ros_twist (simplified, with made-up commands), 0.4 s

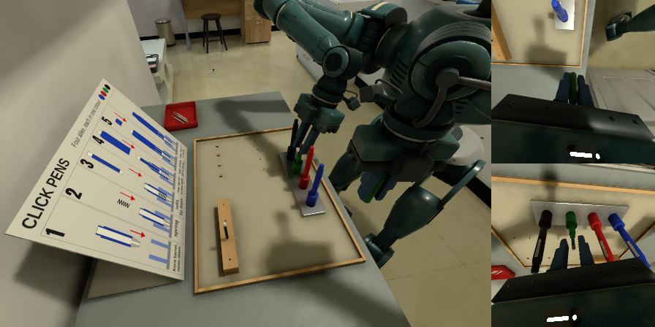R 397 -96 113, 34 -2 -94, 7 100 1, 20. L 451 120 199, 1 0 -100, -84 54 0, 14. Base. Camera 737 210 503, -34 -61 -72, -85 52 -3

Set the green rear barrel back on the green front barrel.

right_twist: {linear: {x: 0.001, y: -0.006, z: 0.134}, angular: {x: 0.01, y: 0.01, z: -0.01}}
right_gripper: {position: 0.020}
left_twist: {linear: {x: 0.000, y: 0.000, z: 0.000}, angular: {x: 0.00, y: 0.00, z: 0.00}}
left_gripper: {position: 0.008}
cmd_vel: {linear: {x: 0.000, y: 0.000}, angular: {z: 0.000}}
